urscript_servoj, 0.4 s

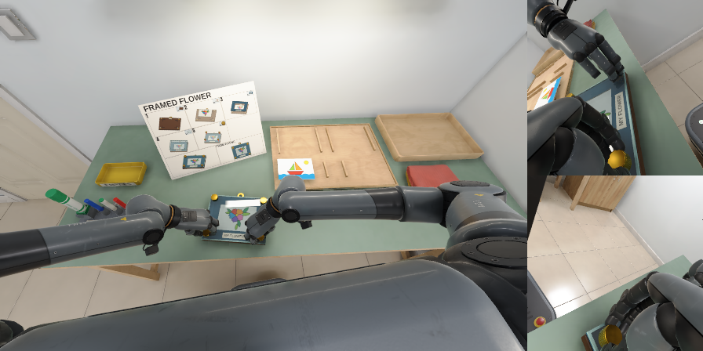R joints 31 53 -74 123 68 -48 -45, 312 -32 803, 0 1 -100, -33 94 0, 15, tips 15 32 123, 25 64 124, 6 62 123, -13 41 58. L joints 40 76 -88 126 71 -23 -31, 352 152 804, -1 0 -100, -9 100 0, 15, tips 17 -32 123, 25 -64 124, 6 -63 123, -13 -41 58. Torso joints 730. Base. Head -9 57. Camera 120 -10 1471, 54 -8 -84, -16 -99 0
servoj([0.5324, 0.9251, -1.2954, 2.1381, 1.1889, -0.8377, -0.7797]) # right
rq_move(216) # right
set_thumb([0.015, 0.032, 0.123]) # right
set_index([0.025, 0.064, 0.124]) # right
set_middle([0.006, 0.062, 0.123]) # right
set_ring([-0.013, 0.041, 0.058]) # right
servoj([0.7032, 1.3193, -1.5363, 2.1928, 1.2444, -0.4022, -0.5347]) # left
rq_move(215) # left
set_thumb([0.017, -0.032, 0.123]) # left
set_index([0.025, -0.064, 0.124]) # left
set_middle([0.006, -0.063, 0.123]) # left
set_ring([-0.013, -0.041, 0.058]) # left
set_torso([0.730])
set_base([0.000, 0.000, 0.0000])
set_head([-0.1560, 0.9960])

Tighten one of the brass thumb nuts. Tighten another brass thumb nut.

servoj([0.0284, 0.8388, -1.0932, 2.2227, 0.3169, -0.8045, 0.0871]) # right
rq_move(255) # right
set_thumb([0.021, 0.061, 0.111]) # right
set_index([0.024, 0.048, 0.119]) # right
set_middle([0.006, 0.050, 0.118]) # right
set_ring([-0.013, 0.042, 0.057]) # right
servoj([0.8957, 1.1411, -1.5133, 2.0041, 1.8278, -0.8809, -1.4657]) # left
rq_move(253) # left
set_thumb([0.020, -0.060, 0.110]) # left
set_index([0.024, -0.047, 0.118]) # left
set_middle([0.006, -0.052, 0.118]) # left
set_ring([-0.013, -0.042, 0.057]) # left
set_torso([0.728])
set_base([0.000, 0.000, 0.0002])
